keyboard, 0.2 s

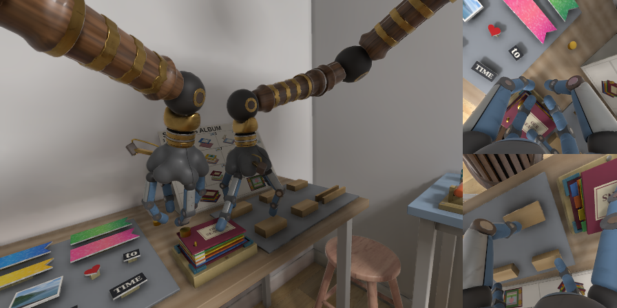R 36 268 574, 2 100 4, -85 0 53, 105, tips 0 -63 179, 153 0 151, 0 62 179, -146 0 158. L -155 227 481, -24 95 18, -57 -29 77, 32, tips 0 26 178, 26 -1 179, 0 -25 178, -26 0 179. Base. Camera 1125, -2 19 98, 100 8 0

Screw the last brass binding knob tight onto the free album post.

L> a12 f1 w18 i7 q18 l1
